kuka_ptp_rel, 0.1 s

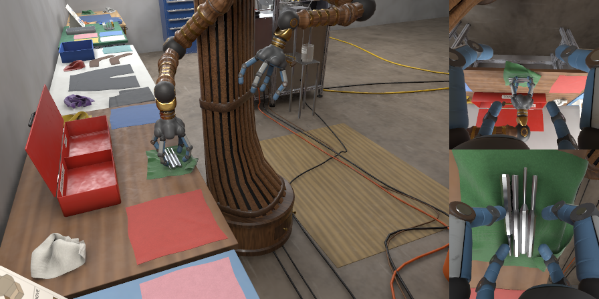R joints 4 -52 62 116 44 -86 -63, -59 -615 876, 0 0 -100, 99 11 0, 88, tips 0 -54 179, 53 0 179, 0 54 179, -53 0 179. L joints -9 73 -98 117 72 -65 -47, 197 -319 1109, -28 -34 -90, 95 4 -31, 139, tips 0 80 179, 79 0 179, 0 -79 179, -79 0 179. Torso joints 532. Base. Camera 715 -1546 1599, -42 75 -51, 88 47 -3

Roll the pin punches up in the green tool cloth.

R: PTP_REL {A1 0.04, A2 -0.08, A3 0.08, A4 0.15, A5 0.10, A6 -0.11, A7 0.02}
R: GRIP(88.5)
R: SET_middle({middle_x 0.0, middle_y 1.5, middle_z 0.4})
R: SET_ring({ring_x -2.0, ring_y -0.2, ring_z 0.6})
L: GRIP(139.6)
